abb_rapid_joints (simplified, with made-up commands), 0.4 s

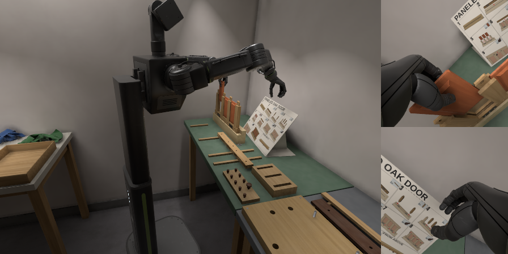R joints 107 17 -119 62 79 -63 75, 704 -139 352, 1 0 -100, 92 -40 1, 30, tips 12 18 105, 18 60 105, 4 61 105, -10 61 102, -23 63 92. L joints 95 47 -98 63 97 -52 -7, 677 329 328, -1 3 -100, -93 35 2, 8, tips 13 -26 104, 18 -47 106, 4 -47 105, -11 -45 102, -23 -44 92. Torso joints 925. Base. Camera -272 -905 640, 44 81 -39, 88 -48 0
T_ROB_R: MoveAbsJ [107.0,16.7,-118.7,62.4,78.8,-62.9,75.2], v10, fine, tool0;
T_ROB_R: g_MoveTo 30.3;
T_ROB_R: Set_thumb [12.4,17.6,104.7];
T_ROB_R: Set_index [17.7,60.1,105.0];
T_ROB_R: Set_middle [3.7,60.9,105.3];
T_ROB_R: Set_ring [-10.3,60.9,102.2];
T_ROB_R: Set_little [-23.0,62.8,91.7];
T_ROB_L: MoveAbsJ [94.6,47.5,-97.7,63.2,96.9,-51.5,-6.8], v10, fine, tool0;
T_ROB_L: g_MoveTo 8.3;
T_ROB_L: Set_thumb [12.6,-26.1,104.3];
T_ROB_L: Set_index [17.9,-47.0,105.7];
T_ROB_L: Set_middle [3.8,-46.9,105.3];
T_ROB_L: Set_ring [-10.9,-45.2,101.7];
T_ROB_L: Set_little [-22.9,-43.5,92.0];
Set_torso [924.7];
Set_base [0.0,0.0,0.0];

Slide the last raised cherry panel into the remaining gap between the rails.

T_ROB_R: MoveAbsJ [107.0,16.7,-118.7,62.4,78.8,-62.9,75.3], v10, fine, tool0;
T_ROB_R: g_MoveTo 30.7;
T_ROB_R: Set_thumb [12.4,17.3,104.8];
T_ROB_R: Set_middle [3.7,60.8,105.3];
T_ROB_R: Set_ring [-10.3,61.0,102.2];
T_ROB_R: Set_little [-23.0,62.9,91.7];
T_ROB_L: MoveAbsJ [89.0,46.5,-100.1,61.3,98.4,-44.2,-9.0], v150, fine, tool0;
T_ROB_L: g_MoveTo 0.0;
T_ROB_L: Set_thumb [10.9,-43.2,98.3];
T_ROB_L: Set_index [17.4,-35.9,101.9];
T_ROB_L: Set_middle [3.9,-45.5,104.4];
T_ROB_L: Set_ring [-10.6,-43.0,100.8];
T_ROB_L: Set_little [-21.4,-42.2,91.1];
Set_base [0.0,-0.1,0.0];
